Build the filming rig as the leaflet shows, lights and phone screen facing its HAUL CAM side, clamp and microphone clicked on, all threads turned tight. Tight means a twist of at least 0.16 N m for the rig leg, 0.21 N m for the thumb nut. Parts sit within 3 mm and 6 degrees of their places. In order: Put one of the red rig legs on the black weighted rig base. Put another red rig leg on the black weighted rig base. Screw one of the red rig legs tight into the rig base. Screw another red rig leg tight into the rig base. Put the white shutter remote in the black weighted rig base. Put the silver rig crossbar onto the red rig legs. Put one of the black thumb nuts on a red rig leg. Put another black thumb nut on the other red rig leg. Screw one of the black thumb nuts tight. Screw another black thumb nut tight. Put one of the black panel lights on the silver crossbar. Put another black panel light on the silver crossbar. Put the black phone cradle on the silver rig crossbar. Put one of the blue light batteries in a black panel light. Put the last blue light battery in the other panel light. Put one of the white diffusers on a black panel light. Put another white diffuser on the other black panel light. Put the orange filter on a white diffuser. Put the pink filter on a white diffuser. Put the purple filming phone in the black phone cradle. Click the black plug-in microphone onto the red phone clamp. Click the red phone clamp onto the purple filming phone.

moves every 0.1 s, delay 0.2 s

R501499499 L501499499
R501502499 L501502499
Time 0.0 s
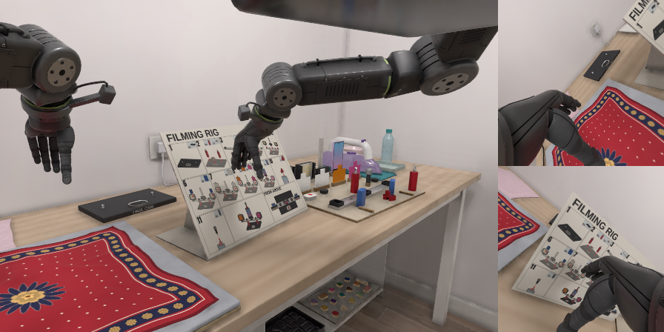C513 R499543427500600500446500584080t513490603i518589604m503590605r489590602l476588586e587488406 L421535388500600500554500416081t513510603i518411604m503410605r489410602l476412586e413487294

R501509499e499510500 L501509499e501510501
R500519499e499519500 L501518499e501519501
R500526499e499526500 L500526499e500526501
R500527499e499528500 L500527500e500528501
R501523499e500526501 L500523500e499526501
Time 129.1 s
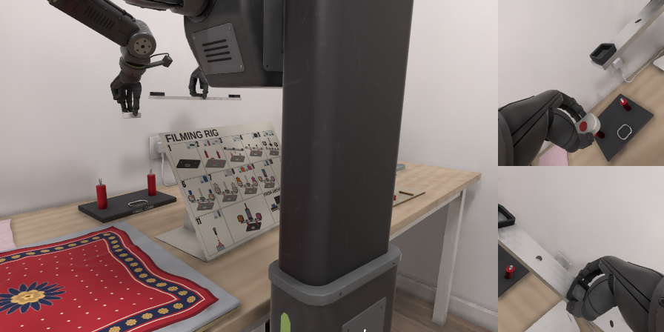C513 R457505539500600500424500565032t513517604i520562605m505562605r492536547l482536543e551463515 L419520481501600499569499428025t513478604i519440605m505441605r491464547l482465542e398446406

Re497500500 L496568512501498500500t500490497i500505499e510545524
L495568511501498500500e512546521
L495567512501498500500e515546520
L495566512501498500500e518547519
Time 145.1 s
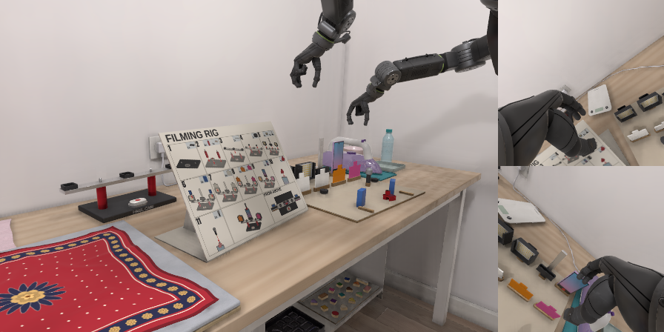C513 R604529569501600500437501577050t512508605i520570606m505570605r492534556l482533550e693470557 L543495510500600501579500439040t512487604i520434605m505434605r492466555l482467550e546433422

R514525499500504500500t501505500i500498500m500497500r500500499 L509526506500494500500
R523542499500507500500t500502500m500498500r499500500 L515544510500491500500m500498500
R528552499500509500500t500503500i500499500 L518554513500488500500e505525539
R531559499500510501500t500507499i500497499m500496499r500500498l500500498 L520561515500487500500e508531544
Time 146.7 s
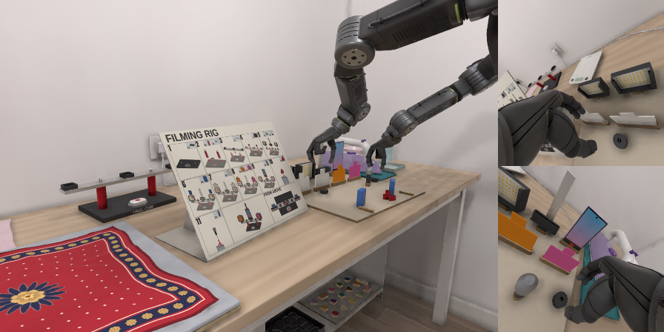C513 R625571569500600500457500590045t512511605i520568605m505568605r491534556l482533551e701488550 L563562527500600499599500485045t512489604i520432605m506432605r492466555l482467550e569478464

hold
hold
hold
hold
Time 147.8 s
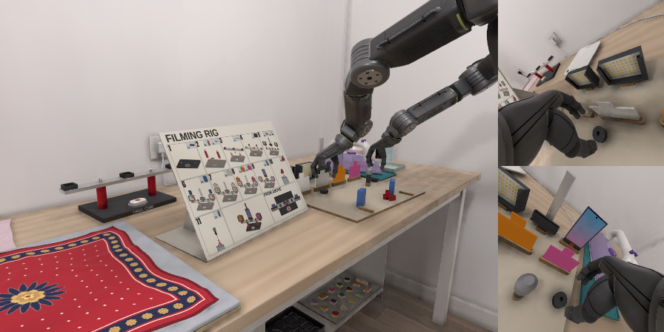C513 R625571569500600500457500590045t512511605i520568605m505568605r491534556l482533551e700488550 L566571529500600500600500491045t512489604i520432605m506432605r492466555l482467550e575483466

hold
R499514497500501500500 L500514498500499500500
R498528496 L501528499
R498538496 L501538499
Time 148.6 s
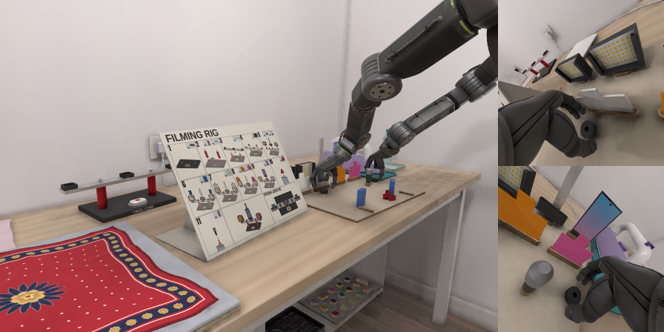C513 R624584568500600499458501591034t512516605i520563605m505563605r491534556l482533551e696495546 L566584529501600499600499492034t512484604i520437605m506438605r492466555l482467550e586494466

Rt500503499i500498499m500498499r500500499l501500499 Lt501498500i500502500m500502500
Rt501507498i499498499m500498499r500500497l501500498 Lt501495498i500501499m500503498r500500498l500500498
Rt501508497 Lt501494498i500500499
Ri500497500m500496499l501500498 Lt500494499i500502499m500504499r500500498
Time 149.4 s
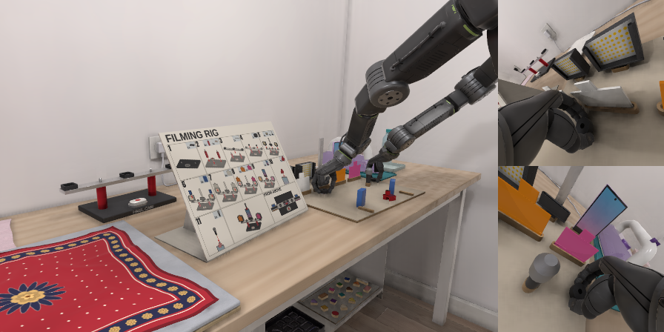C513 R624585568500600500458500591022t513522604i520556605m505557605r492534552l483533547e695496545 L566585529500600500600500492023t513479604i520443605m506442605r492466552l483467547e587496466

R500468499e509483511 L499471498
R500450499t500508498m500496499r500500498l500500498e514474516 L497453497500502500500r500499499l500499499
R500438498500499500500e517468518 L495441496500503500500t500494499
R499430498500497500500e518466517 L493434494500505500500t500493499r500499498l500499499
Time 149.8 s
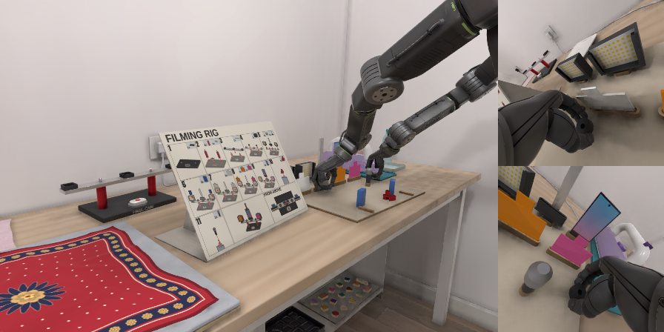C513 R624577568500600500458500591022t513522604i520556605m505557605r492534550l482533545e698492548 L565578529500600500600500492023t513479604i520443605m506443605r492466550l482467546e579491464

R498431498500494500500r500501499l500501499e517466514 L491431493500507500500t500492498i499503499m499505498l500499498e458452487
R494446498500488500500 L490431492500509500500r500499498e463441490
R491464498500482500500 L489431492499509500500t500491498i499504499m500506498e471432495
R489480497500477500500 L488432492499509499500l500499499e477426494
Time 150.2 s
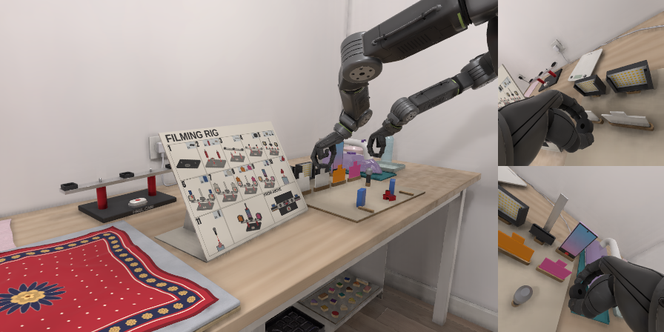C513 R623555568500600500453499588022t513522604i520556605m505557605r492534548l482534544e704481553 L563556528499600501599501484023t513479604i520443605m505443605r492464548l482466544e565476460

R488488497500475500500r500501499l500501499 L488432492499509499500e481432490
R488491497500475500500 L488431492499509499500e485436485
R488492498500475500500 L488431491499509500500e489441483
R488492498500475500500 L489432491499509500500e491446479
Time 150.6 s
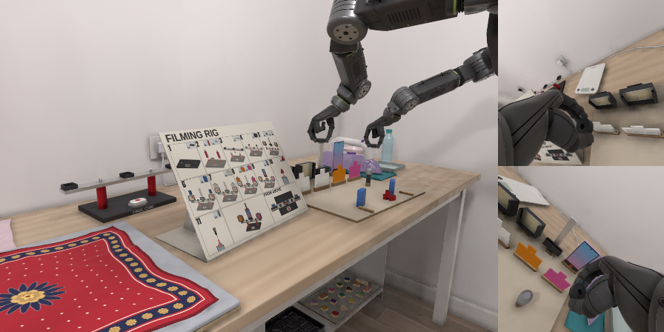C513 R619550568500600500431500573022t513522604i520556605m505557605r492535547l482535543e705477555 L559534525500600501597501474023t512479604i519444605m506443605r492464547l481465543e557453457

R488493498500475500500 L489435492499509500500e492454476
R488493498500475500500 L491444493499507499500e493465477
R487493498500475500500 L492455494500506499500e495474481
R488493497500475500500 L495471496
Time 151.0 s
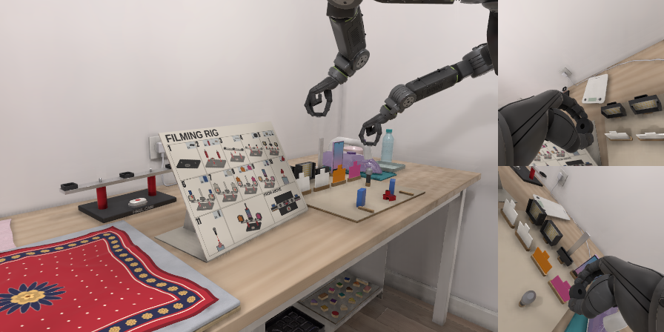C513 R615548567500600500413500550022t513522604i520556605m505557605r492535547l481535543e704472556 L555513523499600500594501465022t512479604i519444605m506443605r492464547l481465543e554437449

R488493497500475500500 L498485498500502500500t500494499i500503500m500504500
R488493497500475500500 Ll501501501
R488493498500475500500 Lt500493499m500504499r500500501
R488493499500476501500
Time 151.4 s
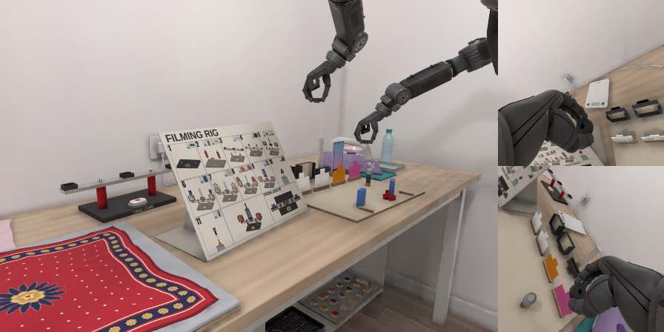C513 R611546567501600500403501523022t513522604i520556605m505557605r492535547l481535543e700467557 L554506523500600500592500462023t512479604i520444606m506443606r492464547l482465543e554432446

R488492498500477501500
R490493497500479501500
R492494497500482501500
R495496497
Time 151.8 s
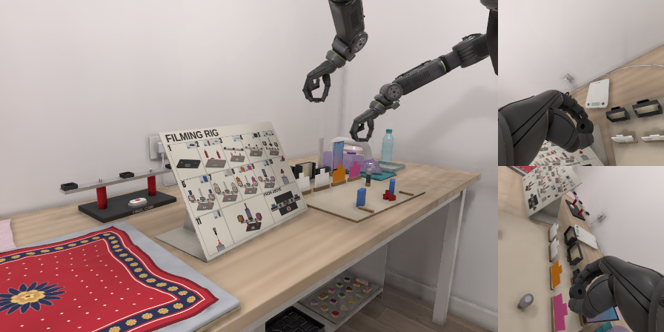C513 R607544567500600500400500497022t513522604i520556605m505557605r492535547l481535543e695465558 L554506523500600500592500462023t512479605i520444606m506443606r492464548l482466544e554432446

R498498498500494500500
R499498498
hold
hold
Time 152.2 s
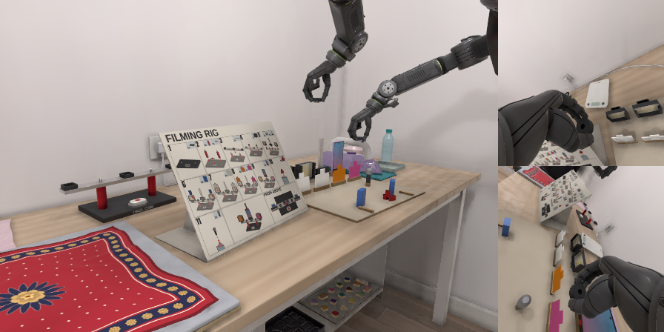C513 R606543566500600500401500487022t513522604i520556605m505557605r492535547l481535543e694467557 L554506523500600500592500462023t512479605i520444606m506443606r492464548l482466544e554432446

Rt499507499i500497500r500501499
B501501500
B503505500
B507511501
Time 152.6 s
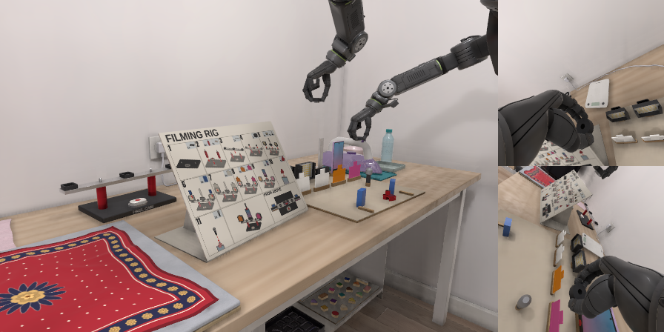C513 R606543566500600500401500487022t512522604i520556605m505557605r492536547l481535542e694467557 L554506523500600500592500462023t512479605i520444606m506443606r492464548l482466544e554432446

B511518502
B515524503
B519529503
B523535503
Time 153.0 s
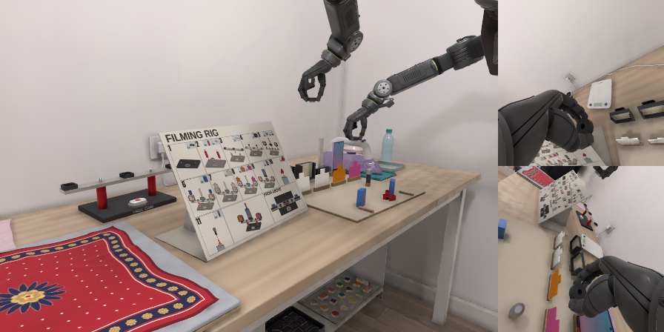C513 R597543565500600500401500486022t512522605i520556605m505557605r492536547l481535542e685467556 L546506521500600500593500462023t512479605i520444606m506443606r492464548l482466544e546433444

B526540504
B528544504
B531548505
R500499498 B534553505
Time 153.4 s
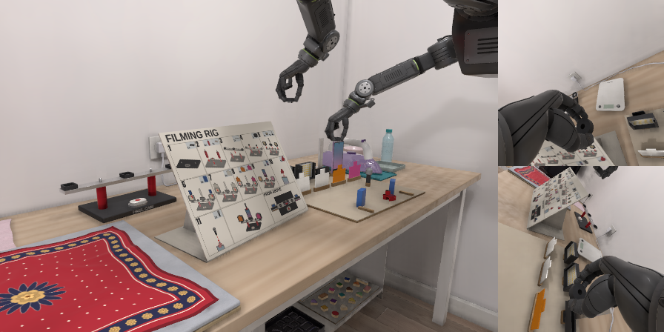C513 R577543561500600500401500485022t512522605i520556605m505557605r492536547l481535542e665467553 L526506516500600500593500463023t512479605i520444606m506443606r492464548l482466544e527433440

B536556506
Rt501508498 B537559506
B539561506
B540563506
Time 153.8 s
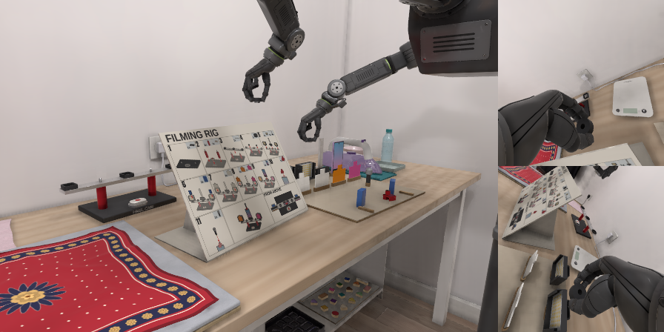C513 R548543554500600500401500484022t512522604i520556605m505557605r492536547l481535542e636467548 L498506509500600500594500465023t512479605i520444606m506443606r492464548l482466544e500433432

B541563506
B541564506
B541563506
B540563506
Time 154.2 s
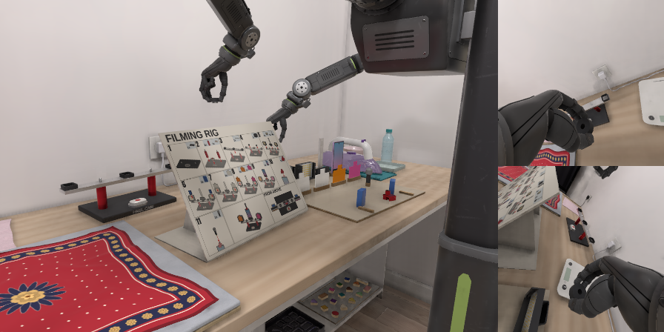C513 R515543547500600500402500482022t513522604i520556605m505557605r492536547l481535542e604467542 L466506501500600500594500466023t512479605i520444606m506443606r492464548l482466544e469432424

B539561506
L501499498 B538560506
B536557506
B534554505
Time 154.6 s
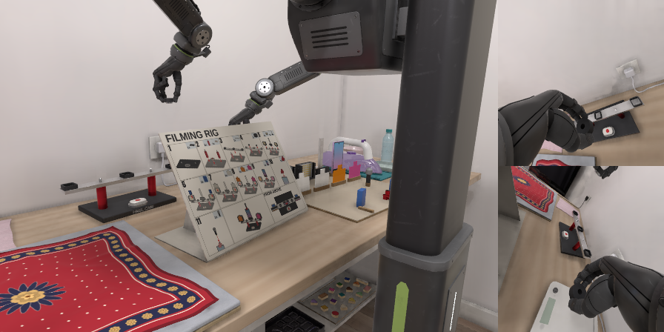C513 R483543538500600500402500480022t513522604i520556605m505557605r492536547l481535542e572467536 L434506491500600500595500468023t512479605i520444606m506443606r492464548l482466544e439432415

B532550505
B529546504
B526541504
B523536504
